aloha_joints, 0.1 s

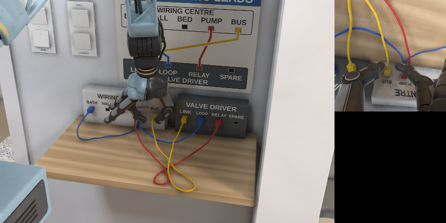R joints 21 51 17 101 -30 15 -82, 809 -87 67, 30 4 -95, -15 99 0, 23, tips 0 -24 176, 30 124 157, 0 22 178, -30 121 160. Torso joints 575. Camera -243 -392 626, 87 21 -44, 24 -97 1
[0.372, 0.883, 0.303, 1.762, -0.529, 0.257, -1.433, 0.15, 0.000, -0.024, 0.176, 0.030, 0.124, 0.157, 0.000, 0.022, 0.178, -0.030, 0.121, 0.160, 0.575]

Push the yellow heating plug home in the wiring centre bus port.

[0.374, 0.884, 0.304, 1.761, -0.528, 0.260, -1.435, 0.15, 0.000, -0.024, 0.176, 0.030, 0.124, 0.156, 0.000, 0.022, 0.178, -0.030, 0.127, 0.156, 0.575]
